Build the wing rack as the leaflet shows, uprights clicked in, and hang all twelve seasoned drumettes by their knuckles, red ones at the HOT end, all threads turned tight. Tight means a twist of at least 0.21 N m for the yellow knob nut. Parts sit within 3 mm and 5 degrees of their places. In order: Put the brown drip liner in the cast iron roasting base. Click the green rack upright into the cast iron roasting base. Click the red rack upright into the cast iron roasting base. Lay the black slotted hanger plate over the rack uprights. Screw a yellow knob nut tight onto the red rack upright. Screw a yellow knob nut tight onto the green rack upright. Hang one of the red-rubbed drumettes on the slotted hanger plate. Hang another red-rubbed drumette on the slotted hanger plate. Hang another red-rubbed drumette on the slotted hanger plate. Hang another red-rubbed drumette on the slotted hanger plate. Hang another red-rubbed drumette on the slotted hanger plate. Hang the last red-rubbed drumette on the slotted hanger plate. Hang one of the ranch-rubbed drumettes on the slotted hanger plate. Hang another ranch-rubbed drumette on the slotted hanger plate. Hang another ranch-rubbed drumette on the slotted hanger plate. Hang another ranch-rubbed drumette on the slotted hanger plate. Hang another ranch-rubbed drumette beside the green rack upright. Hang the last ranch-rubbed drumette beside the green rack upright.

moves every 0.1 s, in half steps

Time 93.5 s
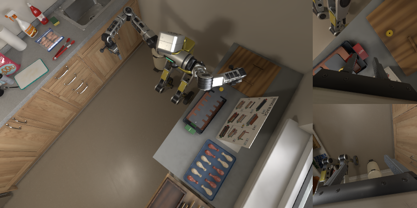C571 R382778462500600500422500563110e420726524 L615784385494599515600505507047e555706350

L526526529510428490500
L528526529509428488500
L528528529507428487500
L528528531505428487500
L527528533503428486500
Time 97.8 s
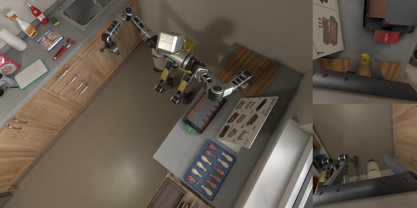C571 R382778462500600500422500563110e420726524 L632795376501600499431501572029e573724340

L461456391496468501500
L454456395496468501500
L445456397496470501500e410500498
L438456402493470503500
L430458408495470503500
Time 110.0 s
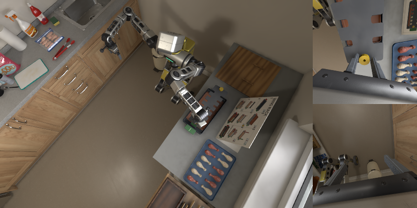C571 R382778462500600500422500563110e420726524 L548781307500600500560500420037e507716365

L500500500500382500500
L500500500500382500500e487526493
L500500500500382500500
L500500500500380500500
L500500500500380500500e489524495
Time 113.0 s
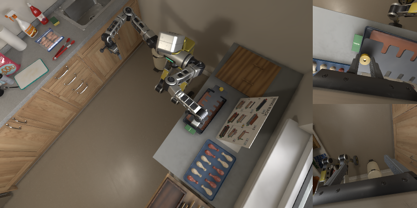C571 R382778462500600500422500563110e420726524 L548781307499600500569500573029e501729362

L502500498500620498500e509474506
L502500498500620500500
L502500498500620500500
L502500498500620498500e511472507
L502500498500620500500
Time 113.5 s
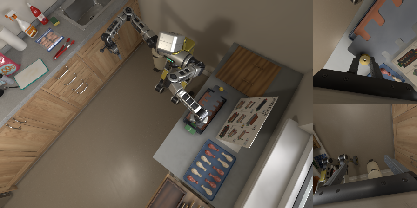C571 R382778462500600500422500563110e420726524 L548781307500600500595500470029e504722364

L502500498500620500500
L502500498500620500500e517468508
L502500498500620500500
L502500498500620500500e521468509
L502500498500620498500
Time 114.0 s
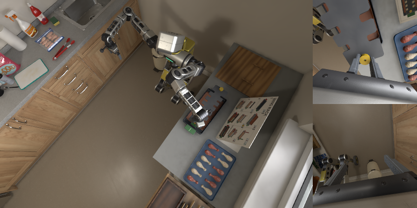C571 R382778462500600500422500563110e420726524 L548781307500600500514500401029e508714366

L502500498500618498500e525466508
L502500498500610500500
L502500498500570500500
L502500498500526500500
hold
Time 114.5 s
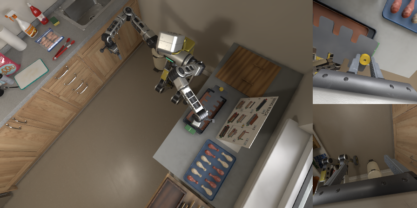C571 R382778462500600500422500563110e420726524 L548781307500600500452500412029e513708367

hold
L502500498498450500510
L502500498498400500509
L500502500500382500500e477530493
L500502500500382500500
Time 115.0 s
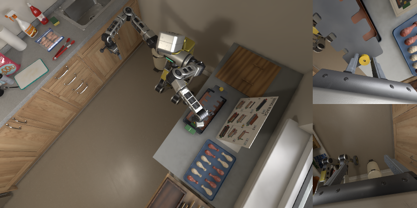C571 R382778462500600500422500563110e420726524 L549781307500600500519500402038e509712366

L500500500500382500500
L500500500500382500500e483530492
L500500500500382500500
L500500500500380500500
L498500500500380500500e489524493
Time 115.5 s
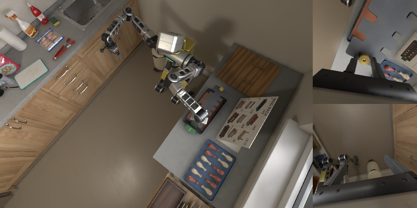C571 R382778462500600500422500563110e420726524 L548781307500600500597500475038e504721364

L498500500500382502500
L500500500500382502500
L500502500500382500500e491526494
L500500500500382500500
L500500500500380500500
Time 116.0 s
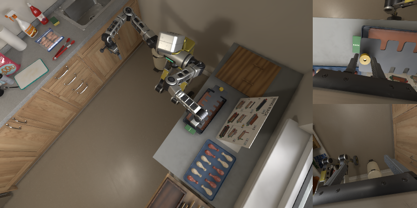C571 R382778462500600500422500563110e420726524 L548781307500600500566500576038e502728362

L500500500500380500500e493520496
L500500500500382500500
L502500500498382500500
L502502500498382500500e497518495
L500500500500380500500
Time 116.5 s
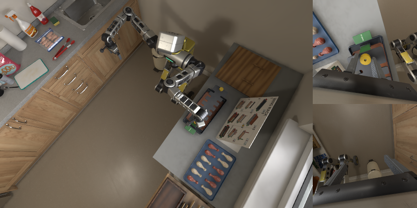C571 R382778462500600500422500563110e420726524 L549781307500600500461500592038e500734361

L500500500500380500500
L500500500498382500500e497520495
L500500500498382500500
L500500500500382502500e498512498
L500502500500398502481
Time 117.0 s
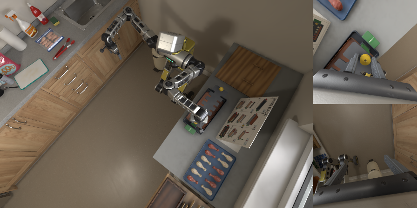C571 R382778462500600500422500563110e420726524 L548781307500600500400500507038e500739359

L500500500500480500500
L500500500500568498500
L502500500500610500500e501480506
L502500500500620500500
L502500500500620498500
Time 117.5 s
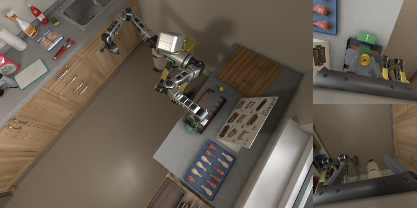C571 R382778462500600500422500563110e420726524 L548781307500600500428500570029e500737360

L502500500500620498500e503480505
L502500498500618500500
L502500498500618500500
L502500498500620500500e505476505
L502500498500620498500
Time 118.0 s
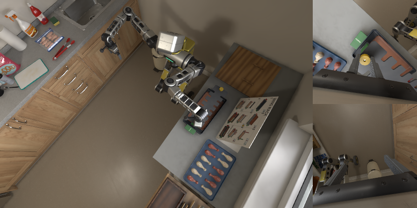C571 R382778462500600500422500563110e420726524 L548781307499600500531500595029e501732361

L502500498500618498500
L502500498500618500500e506474508
L502500498500620500500
L502500498500620498500
L502500498500618498500e511472507
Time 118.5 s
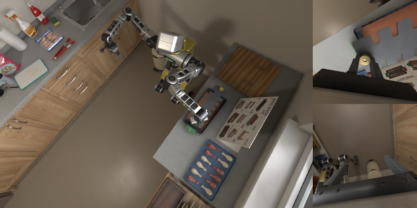C571 R382778462500600500422500563110e420726524 L548781307500600500599500514029e502726363

L502500498500618500500
L502500498500620500500
L502500498500620498500e513472507
L502500498500618500500
L502500498500618500500
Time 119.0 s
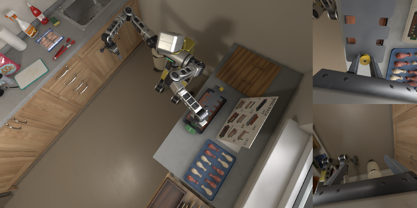C571 R382778462500600500422500563110e420726524 L548781307500600500565501424029e506718365

L502500498500620498500e519468508
L502500498500620498500
L502500498500618500500
L502500498500610500500e525470508
L502500498500570500500
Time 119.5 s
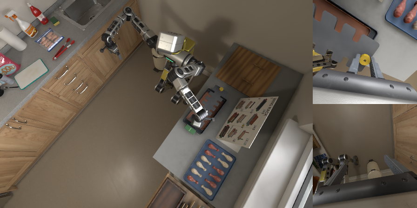C571 R382778462500600500422500563110e420726524 L548782307500600500456500410029e511709367

hold
hold
hold
L502500500500450500510
L502500500500400500508
